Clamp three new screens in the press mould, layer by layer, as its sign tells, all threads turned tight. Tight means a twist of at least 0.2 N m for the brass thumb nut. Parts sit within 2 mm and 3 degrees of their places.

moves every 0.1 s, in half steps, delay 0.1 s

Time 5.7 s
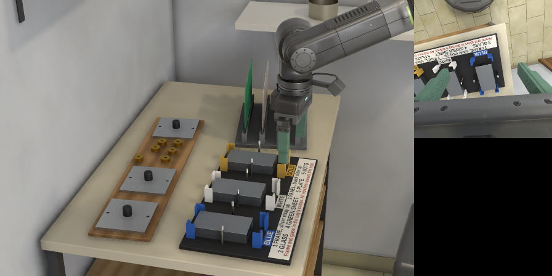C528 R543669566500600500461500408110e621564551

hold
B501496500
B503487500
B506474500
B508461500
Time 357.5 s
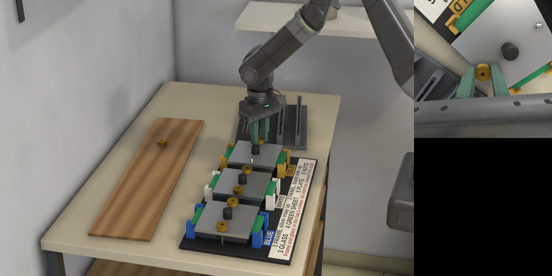C528 R533720667500600500415500447024e577587633

R503498500500610500500
R503498500500610500500
R503498500500610500500
R503498500500612500500
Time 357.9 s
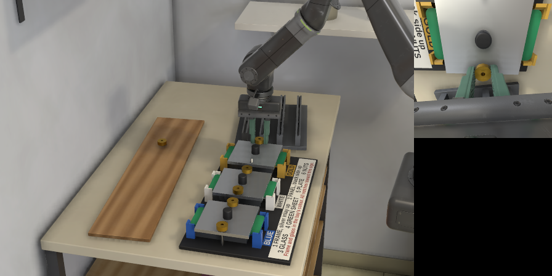C528 R533720667500600500404500526024e577587633

R502498499500612500500
R502498499500610500500
R502498499500610500500
R503498500500610500500
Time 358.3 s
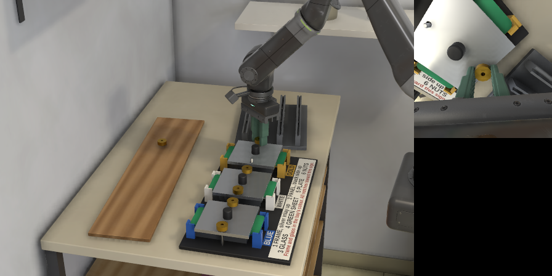C528 R533720667500600500455500589024e577587633

R503498500500602500510
R501498502500564500500
R501498502500524500500
hold
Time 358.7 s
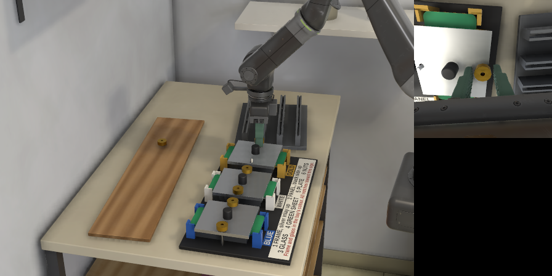C528 R533720667500600500513500599034e577587633

R502500499
hold
hold
hold
R502498499
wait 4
R502500499
hold
hold
R502498499
hold
R502498499500492500500
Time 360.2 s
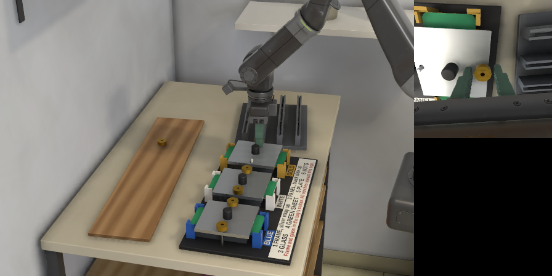C528 R533720667500600500513500599034e577587633

R502498499500454500500
R502500499500414500500
R502500499500394500500
R502498499500390500500
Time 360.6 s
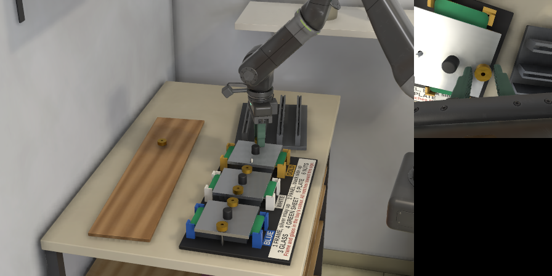C528 R533720667500600500480500598034e577587633

R502498499500390500500
R503498500500390500500
R501500502500390500500
R500498500498390501500
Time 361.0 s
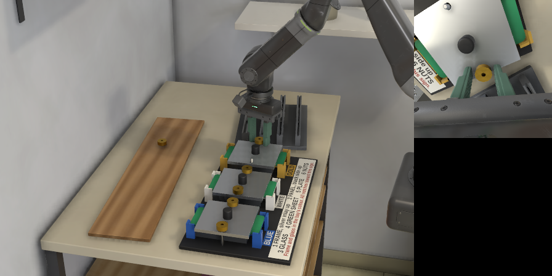C528 R533720667501600500414500551034e577587633

R502498499498390501500
R503498500500390500500
R502500499500390500500
R502500499500390500500
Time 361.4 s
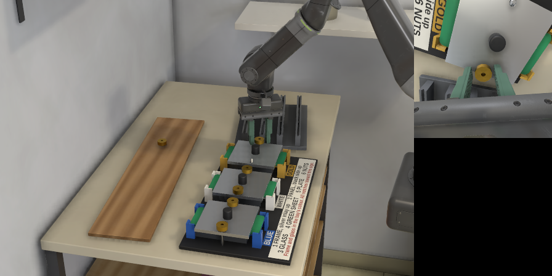C528 R533720667500600500404500471034e577587633

R502498499500390500500
R502498499500390500500
R500498500500390500500
R500498500500390500500
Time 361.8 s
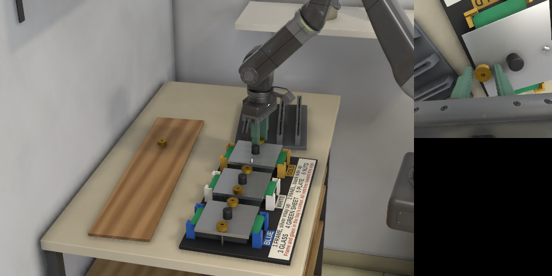C528 R533720667500600500457500410034e577587633

R502498499500390500500
R503500500500390500500
R503500500501390502500
R502498499500390500500
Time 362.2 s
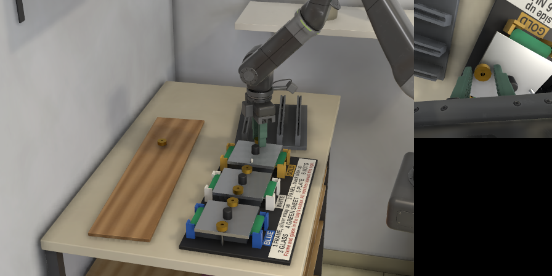C528 R533720667500600500538500407034e577587633

R502498499500388500500
R502500499500390500500
R502498499500390500500
R502498499500390500500
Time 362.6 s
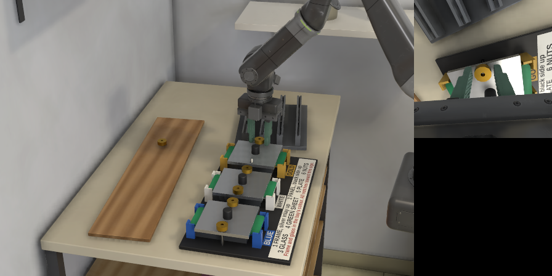C528 R533720667500600500594500466034e577587633

R503498500500390500500
R503500500500390500500
R500498500498390501500
R500498500498398501466
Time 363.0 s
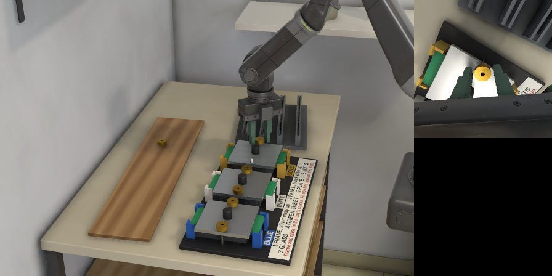C528 R533720667500600500588500547034e577587633

R502498499500436500500
hold
hold
hold
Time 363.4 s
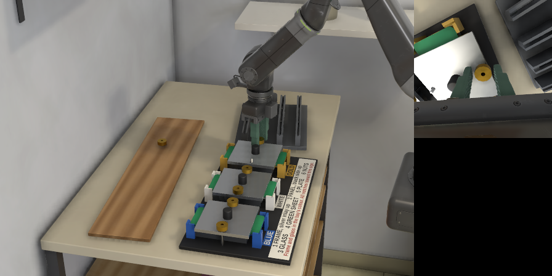C528 R533720667500600500556500583032e577587633

hold
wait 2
R502500499500546500500
R502500499500592500500
R502500499500608500500
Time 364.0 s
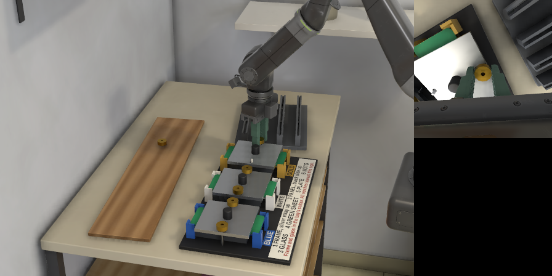C528 R533720667500600500567500574025e577587633

R502500499500610500500
R502500499500610500500
R503500500500610500500
R503500500500610500500
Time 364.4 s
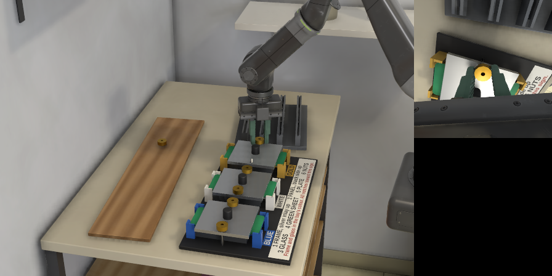C528 R533720667500600500600500502025e577587633

R503500500500610500500
R503500500500610500500
R503500500500610500500
R503500500500610500500
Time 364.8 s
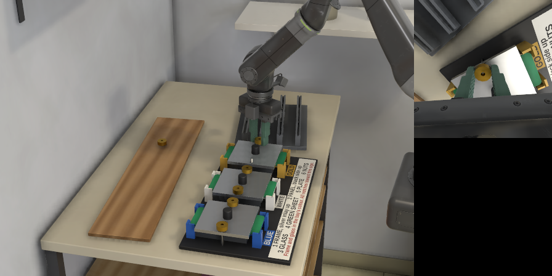C528 R533720667500600500569500427025e577587633

R503500500500610500500
R503500500500610500500
R503500500500610500500
R502500499500610500500
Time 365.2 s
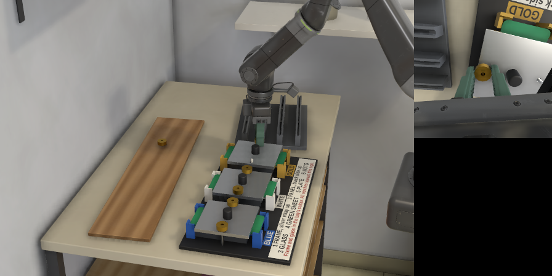C528 R533720667499600500492500400025e577587633

R502500499500610500500
R502500499500610500500
R503500500499610498500
R502500499499610498500
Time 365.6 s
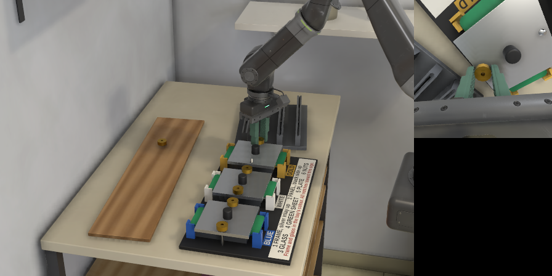C528 R533720667500600500421500438025e577587633

R502500499500610500500
R502500499500610500500
R502500499500610500500
R502500499500610500500
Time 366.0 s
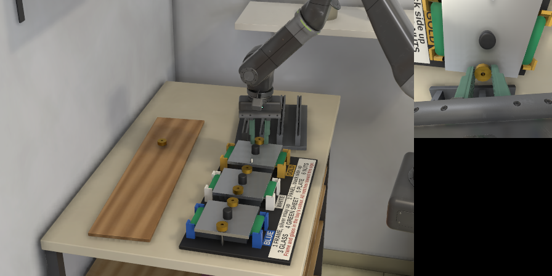C528 R533720667500600500401500517025e577587633

R502500499500610500500
R502500499500610500500
R502500499500610500500
R502500499500610500500
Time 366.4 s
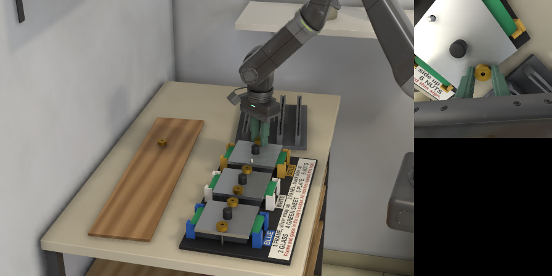C528 R533720667500600500446500584025e577587633

R502500499500602500510
R502500499500564500508
R502500499500524500500
hold
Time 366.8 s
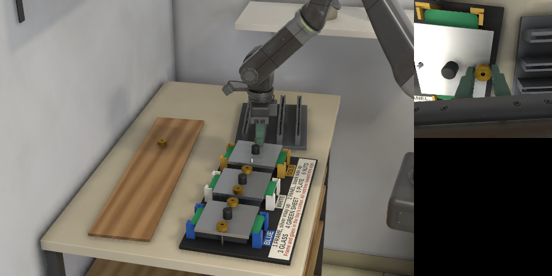C528 R533720667500600500511500599035e577587633

hold
hold
hold
hold
R502498499500456500500
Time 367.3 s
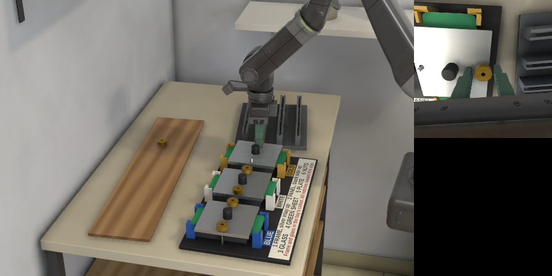C528 R533720667500600500513500599033e577587633

R502498499500410500500
R500498500500394500500
R501498502500394500500
R503498500500394500500
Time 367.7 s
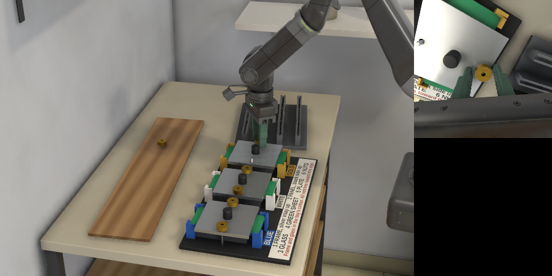C528 R533720667500600500461500592033e577587633

R502498499500392500500
R502500499500392500500
R502500499500394500500
R502498499500394500500
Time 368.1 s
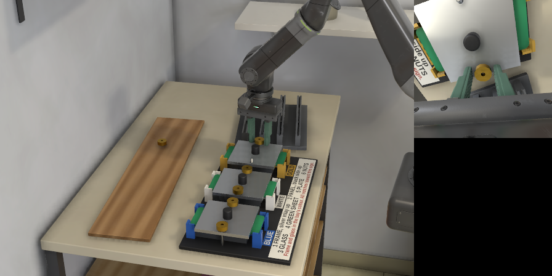C528 R533720667500600500406500535033e577587633

R502498499500392500500
R503500500500392500500
R503500500500394500500
R500498500500394500500
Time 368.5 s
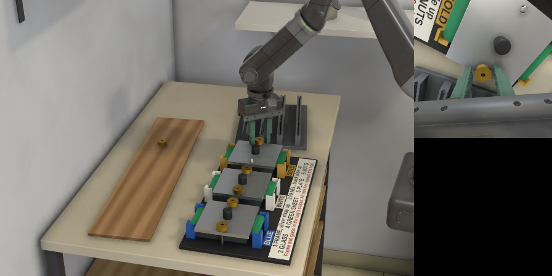C528 R533720667500600500410500457033e577587633

R500498500500394500500
R502498499500394500500
R502498499500392500500
R502498499500392500500
